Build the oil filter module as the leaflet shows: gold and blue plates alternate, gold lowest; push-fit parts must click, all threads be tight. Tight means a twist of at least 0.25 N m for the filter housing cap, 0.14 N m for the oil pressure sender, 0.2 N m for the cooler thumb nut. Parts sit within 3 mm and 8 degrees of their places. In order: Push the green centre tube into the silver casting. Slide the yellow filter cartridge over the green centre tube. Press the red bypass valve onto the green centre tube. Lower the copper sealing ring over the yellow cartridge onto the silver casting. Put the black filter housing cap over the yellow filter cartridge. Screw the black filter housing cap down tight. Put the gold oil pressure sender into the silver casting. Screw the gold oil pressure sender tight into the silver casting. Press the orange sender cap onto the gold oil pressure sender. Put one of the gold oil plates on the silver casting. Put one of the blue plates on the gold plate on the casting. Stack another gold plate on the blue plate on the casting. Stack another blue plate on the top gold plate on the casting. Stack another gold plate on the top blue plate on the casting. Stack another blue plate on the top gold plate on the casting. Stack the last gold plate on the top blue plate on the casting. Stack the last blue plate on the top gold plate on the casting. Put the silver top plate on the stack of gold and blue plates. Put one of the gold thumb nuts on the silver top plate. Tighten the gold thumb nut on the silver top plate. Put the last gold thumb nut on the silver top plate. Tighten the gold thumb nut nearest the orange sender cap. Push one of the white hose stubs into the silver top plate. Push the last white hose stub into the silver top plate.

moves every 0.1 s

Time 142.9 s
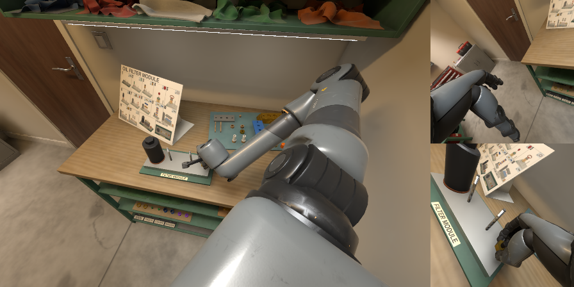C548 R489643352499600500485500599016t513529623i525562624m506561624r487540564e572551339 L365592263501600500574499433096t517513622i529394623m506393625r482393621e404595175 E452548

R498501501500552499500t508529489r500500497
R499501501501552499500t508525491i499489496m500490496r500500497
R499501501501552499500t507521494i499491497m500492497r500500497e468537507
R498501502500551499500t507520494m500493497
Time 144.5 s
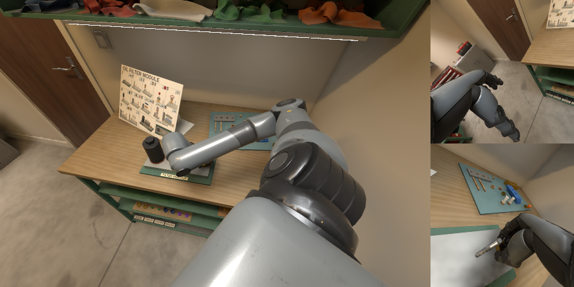C548 R490643352500600500579500562022t515527623i525565624m506566625r487541558e556572343 L365592263501600500574499433096t517513622i529394623m506393625r482393621e404595175 E452548

R499501499500450500500t501493500i501508500m500507500r500499505
R500501498500448500500t502493500i501507500r500499506
R501501498500449501500i500505500m500502500r500499506 L501499501
R501501498500449501500r500500504 L500500501
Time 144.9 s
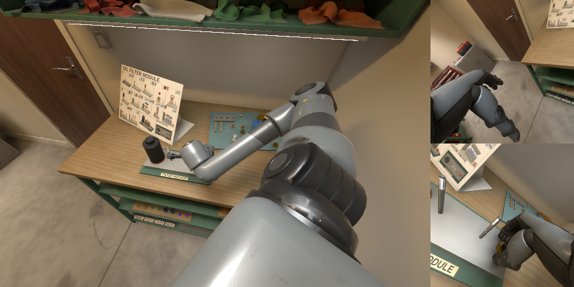C548 R489643352500600500516500599036t517520623i526574624m506572624r487540564e567559341 L365592263501600500574499433096t517513622i529394623m506393625r482393621e404595176 E452548

R501501499500448501500t500500501i500500501r500500503
R500501499500448501500t500505500i500499500m500498500r500500501
R501501498500448500500t500513498i500494499m500495498r500501498 L500500500
R502502499500451500500t501520495i499491498m500491497r500500497
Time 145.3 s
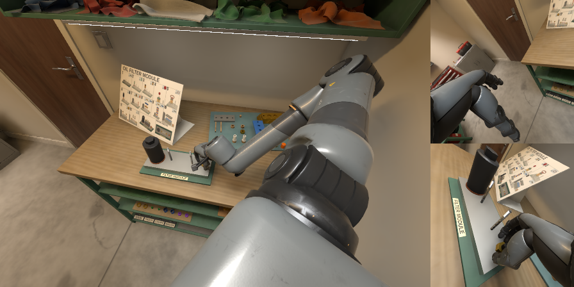C548 R489643352501600501442500582030t518525623i526572624m506570624r487540566e576542335 L365592263501600500574499433096t517513622i529394623m506393625r482393621e404595176 E452548

R502501500499469501500t499497500i500499500m500502500r500500501 L500500500
Rt498493502m500505502
R499500503500498500500t497490502i500505501
R499501501500500500500t497493501i500502501
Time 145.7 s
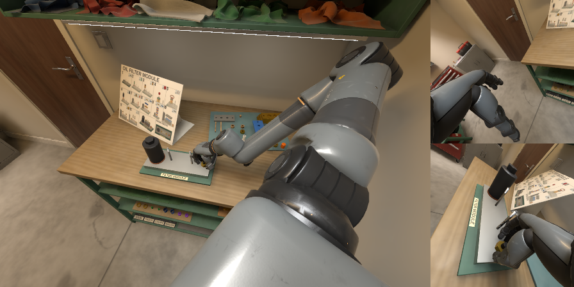C548 R490643351500600500422500563032t518523624i526571624m506571624r487540567e578537333 L365592263501600500574499433096t517513622i529394623m506393625r482393621e404595175 E452548

hold
hold
R501502499500502500500t500503500i500496500m500497500
R501502500500503500500t501511500i499493500m500491500
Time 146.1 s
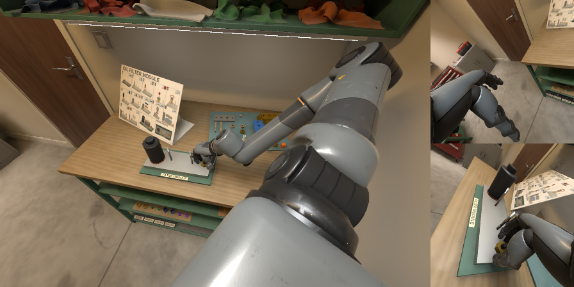C548 R489643351500600500423500564035t516520624i526572625m506571625r487540567e577537333 L365592263501600500574499433096t517513622i529394623m506393625r482393621e404595175 E452548

R500502500500503500500t501512500m500493500
R500502500500507500500t501507500i499493500m500495500
R499502501500524500500t501508498i500495499m500497499
R498503502500541500500t503522493i499490497m500491496r500500497e492527511
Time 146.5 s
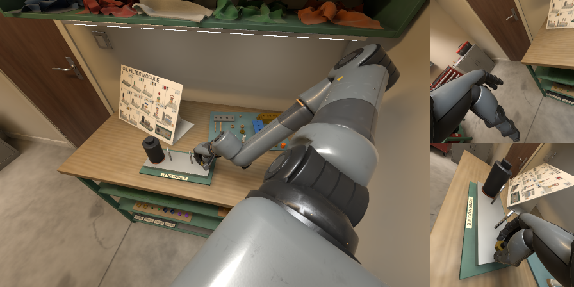C548 R490642352500600500435500576021t515526624i525563625m506563625r487540567e577540334 L365592263501600500574499433096t517513622i529394623m506393625r482393621e404595176 E452548

R498503501500550500500t505534486i499485494m500485493
R499502501501552500500t506533486m500485493r500500497e478542517
R499502502501552499500t507533487i499485495m500483493r500500497
R500502502500552499500t507532487r500500497
